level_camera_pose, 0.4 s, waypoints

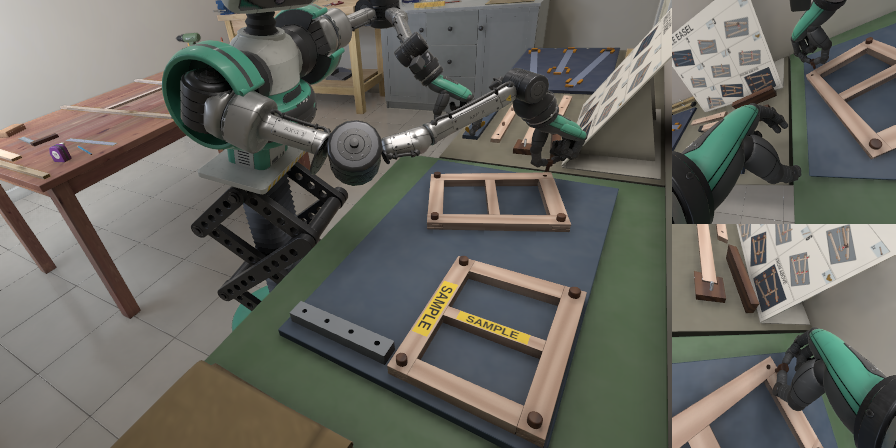R 399 456 794, -1 100 -1, 95 2 30, 4, tips 18 33 107, 18 58 108, 6 45 63, -10 43 56, -22 42 50. L 242 427 973, -3 98 -18, -98 1 21, 64, tips 15 -7 124, 24 -86 125, 7 -86 125, -10 -41 66, -21 -39 60. Base. Camera 519, -8 56 82, 99 13 0
R600614448499600499595502530004t500500500i500500500m500500500r500500500l500500500 L561607493497598482402501521064t500500500i500500500m500500500r500500500l500500500 B500500500

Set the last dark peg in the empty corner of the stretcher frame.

R600617448499600499596501530000t500506497i502491494l501499501 L560607493497598482402501521064t501500500l500500499
